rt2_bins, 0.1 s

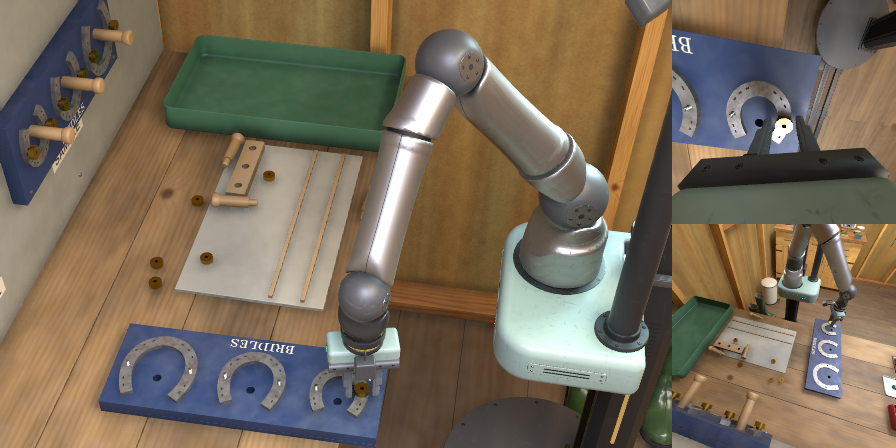R 344 333 54, 0 0 -100, -96 -27 0, 33. Base. Camera 193 1322 1373, 14 -71 -69, -98 -19 0

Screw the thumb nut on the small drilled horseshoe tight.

0 128 128 128 128 128 167 179 128 128 128
